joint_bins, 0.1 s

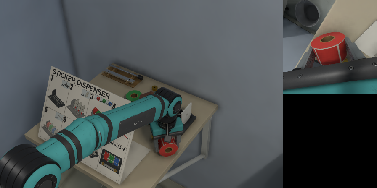R joints 18 -11 122 0 69 -53, 497 -139 853, 0 0 -100, -57 82 0, 69. Base. Camera -402 -466 1946, 69 32 -65, 38 -92 -5

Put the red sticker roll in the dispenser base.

127 128 125 128 131 127 137 128 128 128
